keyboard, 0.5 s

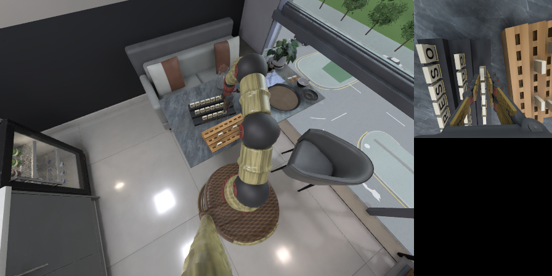R 152 917 714, 0 100 0, 34 0 -94, 19. Base. Camera 1017, 0 90 43, 100 0 0

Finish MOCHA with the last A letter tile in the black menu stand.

> d1 r83 s54 z49
